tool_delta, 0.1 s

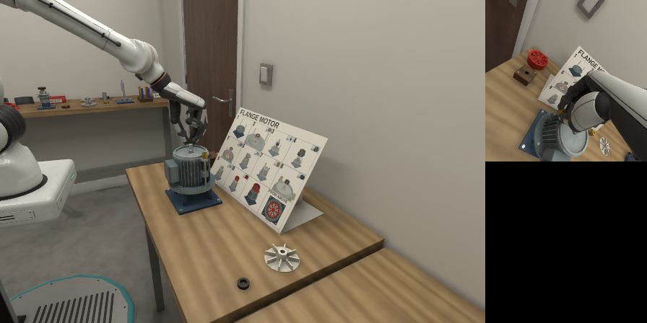R -169 317 888, 5 100 -7, 87 -1 49, 2, tips 19 53 176, 34 78 178, 9 76 177, -15 60 80, -31 59 72. Base. Camera 512, 1 41 91, 100 -3 0

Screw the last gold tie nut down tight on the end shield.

R501500501501500515498t505528490i497487495m499489495r500500500l501500501 B500500500
